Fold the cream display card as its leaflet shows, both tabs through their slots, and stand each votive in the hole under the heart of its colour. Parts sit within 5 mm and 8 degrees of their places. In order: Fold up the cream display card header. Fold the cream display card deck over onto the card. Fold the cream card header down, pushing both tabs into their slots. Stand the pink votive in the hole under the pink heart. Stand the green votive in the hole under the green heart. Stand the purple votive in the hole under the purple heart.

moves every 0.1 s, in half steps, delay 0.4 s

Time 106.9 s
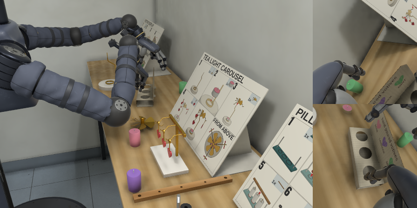C524 R470618549470595490557526578096t515489623i524604625m506606625r490540566l479539560e466603463 L493606584500600499404500529096t515511623i523395624m506394626r490460566l478461560e400577623

R502450447498466483500t500504500i500497500m500496500e527446448 L562494524479470502500i500504500m500510500
R503454446499468485500t501517499i500491500m500491499r500500498l500500498e519454450 L561498522480472501500i500505500m500505500
R503460446499468485500t500503500i500498500m500499500r500499500l501500500e510470454 L559504521481472499500t500497500
R503466446501468484500t500510499i500493500m500494499r500500499l500500499 L554516521480472497500t500493500i500506500m500502500r500500499l501500498
R503466446501468484500t500493500i500501500m500500501r500500501l500500501 L551522521480472497500t500500501i500501500m500501500r499500500l501500500
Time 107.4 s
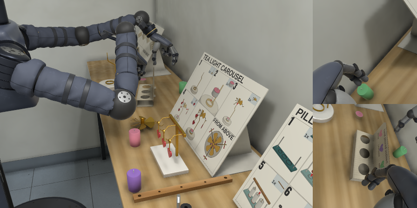C524 R471605538486597482539522589066t515507624i524588625m506588625r490540566l479539560e470596458 L508603589498598483400500509066t515494624i524413625m506411625r490460566l478461560e408576616

R501470445502468486500t500494500i500501500 L542530516482474496500t500502500r500500501
R503474444502468486500m500501500 L534536514486476494500r500500501l500500501
R503476444503468485500 L524550512486476494500
R503478444505468484500 L518558509484478495500
R503484442506468486500 L510552506487482496500
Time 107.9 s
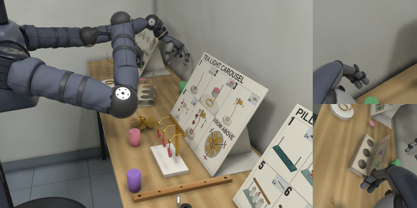C524 R473594522509598482511517598057t515512624i524584625m506584626r490540566l478539559e473587441 L525607594507592463402499481059t515490625i524416625m506415625r490460566l479461560e419575605

R504488439506468486500 L506538503491486496500
R504492439506468486500 L503520501
R505498436509470486500
R506508438510470488500
R506516438510470488500
